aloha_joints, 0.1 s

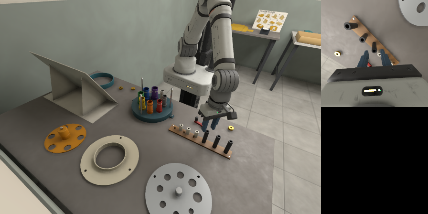R joints -40 37 96 0 47 -15, 491 366 106, 0 0 -100, 83 -56 1, 35. Torso joints 485. Base. Camera 989 458 578, -64 -44 -63, -60 80 5
[-0.706, 0.638, 1.683, -0.007, 0.818, -0.260, 0.32, 0.485, 0.000, 0.000, 0.000]

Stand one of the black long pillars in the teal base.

[-0.706, 0.645, 1.678, -0.004, 0.823, -0.263, 0.32, 0.485, 0.000, 0.000, 0.000]
